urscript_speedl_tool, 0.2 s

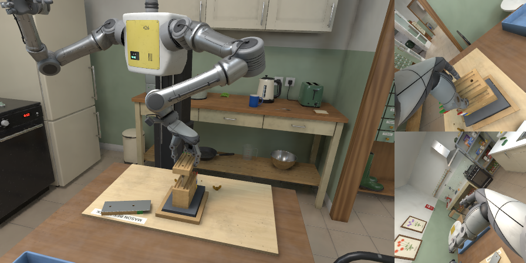R -571 -104 928, 80 3 -60, -60 18 -78, 104, tips 9 -10 133, 25 112 135, 7 113 135, -11 113 131. L -23 400 766, 0 100 2, -98 0 21, 34, tips 13 -16 134, 17 -84 135, 7 -49 68, -11 -47 60. Camera 1370, 1 35 94, 100 -4 0

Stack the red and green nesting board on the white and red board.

speedl(in_tool([0.000, 0.000, 0.000, 0.00, 0.00, 0.00]), a=5) # right
rq_move(0) # right
set_thumb([0.000, 0.000, 0.000]) # right
set_index([0.000, 0.000, 0.000]) # right
set_middle([0.000, 0.000, 0.000]) # right
set_ring([0.000, 0.000, 0.000]) # right
speedl(in_tool([-0.002, 0.001, 0.017, 0.00, 0.00, 0.00]), a=5) # left
rq_move(208) # left
set_thumb([0.000, 0.000, 0.000]) # left
set_index([0.000, 0.000, 0.000]) # left
set_middle([0.000, 0.000, 0.000]) # left
set_ring([0.000, 0.000, 0.000]) # left
